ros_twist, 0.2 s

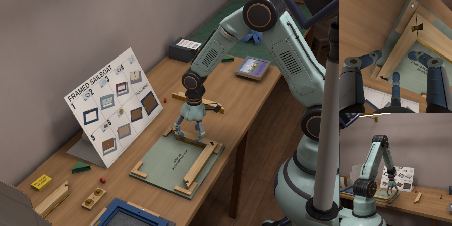R 413 1 53, 1 -2 -100, 0 100 -2, 65, tips 0 -42 147, 33 21 146, -33 21 146. Base. Camera -85 1095 1021, 39 -71 -59, -88 -48 0

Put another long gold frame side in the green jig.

twist: {linear: {x: 0.062, y: -0.162, z: 0.105}, angular: {x: -0.03, y: -0.28, z: 0.00}}
gripper: {position: 0.076}
thumb: {thumb_x: 0.000, thumb_y: 0.000, thumb_z: 0.000}
index: {index_x: 0.000, index_y: 0.000, index_z: 0.000}
middle: {middle_x: 0.000, middle_y: 0.000, middle_z: 0.000}
cmd_vel: {linear: {x: 0.000, y: 0.000}, angular: {z: 0.00}}
